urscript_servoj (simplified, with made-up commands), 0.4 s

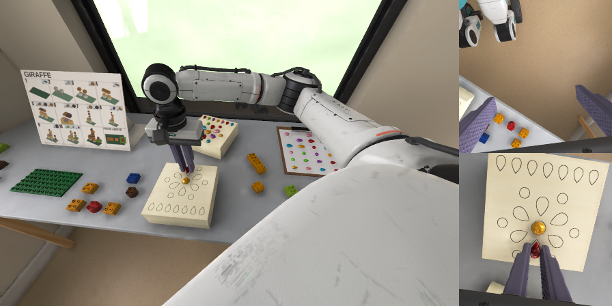R joints 86 33 -80 100 87 -98 109, 457 -128 91, 0 0 -100, 68 74 0, 16. L joints 131 62 -94 111 -58 112 -125, 344 290 298, 0 0 -100, 0 100 0, 128. Torso joints 240. Base. Head -37 46. Camera 134 -49 470, 55 -42 -72, -61 -80 0
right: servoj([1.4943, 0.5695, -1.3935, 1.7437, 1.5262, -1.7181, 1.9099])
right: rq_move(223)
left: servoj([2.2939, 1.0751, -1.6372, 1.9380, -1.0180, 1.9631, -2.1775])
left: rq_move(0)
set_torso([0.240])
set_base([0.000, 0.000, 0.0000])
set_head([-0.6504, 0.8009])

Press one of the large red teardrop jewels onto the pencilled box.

right: servoj([1.4669, 0.5724, -1.4070, 1.7454, 1.4974, -1.6935, 1.9059])
right: rq_move(255)
left: servoj([2.2934, 1.0746, -1.6376, 1.9370, -1.0186, 1.9629, -2.1783])
set_base([0.000, 0.000, 0.0003])
set_head([-0.6486, 0.8009])
